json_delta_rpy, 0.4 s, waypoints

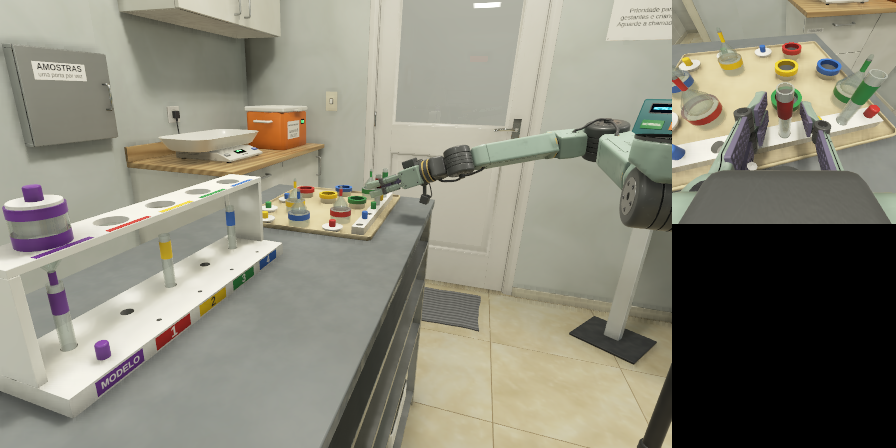R 865 -119 80, 91 7 -41, 8 -100 0, 42. Base. Camera 301 870 343, 56 -77 -32, -81 -59 2

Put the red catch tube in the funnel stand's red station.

{"arm": {"position": {"x": -0.1, "y": 0.0, "z": 0.1}, "grip": 0.07}, "base": {"forward": 0.1, "left": -0.2, "turn_left": 0.0}}
